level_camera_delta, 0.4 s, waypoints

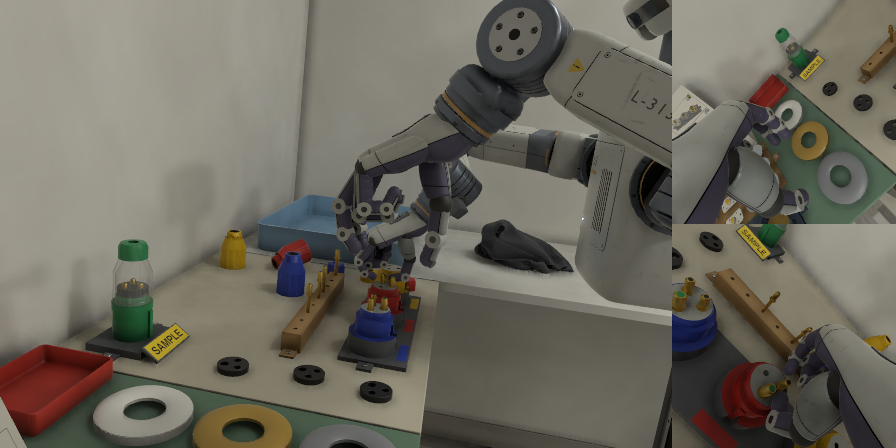R 111 315 974, -6 100 0, -100 -6 -5, 11, tips 17 28 106, 18 64 108, 7 44 68, -10 42 59, -22 41 54. L 70 138 549, 0 100 0, 90 0 -44, 60, tips 15 -9 125, 24 -84 126, 6 -84 126, -10 -40 66, -22 -39 59. Camera 1171, 2 21 98, 100 -9 0

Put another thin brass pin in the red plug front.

R490474496499505500499t500502500i500501500m500500505r500499506l500499505 L500500500500500500499t500500500i500500500m500500500r500500500l500500500
